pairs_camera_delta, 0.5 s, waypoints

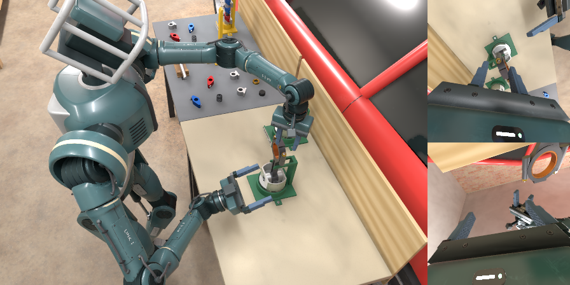R 147 124 1123, 90 -41 -13, -25 -75 61, 110. L 227 2 1138, -1 66 75, -89 -35 29, 44. Base. Camera 1170, 0 -65 -76

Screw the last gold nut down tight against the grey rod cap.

R: position x=+0 y=+0 z=+0 rotation rx=+0.0 ry=+0.0 rz=+0.0 | L: position x=+0 y=-16 z=-19 rotation rx=+0.1 ry=-0.1 rz=+0.1 | base forward=+0 left=+0 turn_left=+0.0
